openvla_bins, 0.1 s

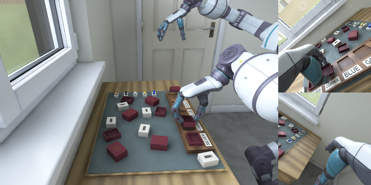R 203 -336 1107, 1 90 44, -100 3 -4, 119, tips 21 -14 152, 30 130 154, 6 130 155. L 185 92 676, -6 93 37, 100 4 6, 39, tips 21 -28 153, 33 -87 155, 9 -88 154. Base. Camera 452, -1 -90 -44

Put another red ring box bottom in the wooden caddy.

128 128 128 128 128 128 255 128 128 128 128 128 128 128 128 128 128 131 130 128 128 128 51 128 128 128 128 128 128 128 128 128 128 128 128
